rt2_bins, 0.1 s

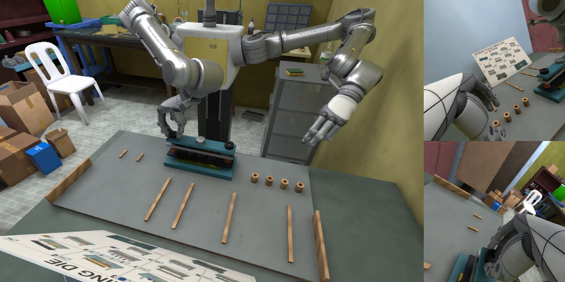R 612 43 126, 1 0 -100, -21 -98 0, 22, tips 15 32 134, 26 70 135, 6 69 135, -11 47 60. L 549 460 152, 18 -33 -93, -93 26 -27, 37, tips 14 -24 134, 25 -77 135, 7 -77 135, -11 -43 71. Base. Camera 1085 298 517, -75 -20 -63, -27 96 2

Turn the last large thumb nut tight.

0 128 128 128 128 128 128 238 128 128 128 128 128 128 128 128 128 128 128 128 128 128 128 128 128 128 164 128 128 128 128 128 128 128 128 128 128 128 128 128 128 128
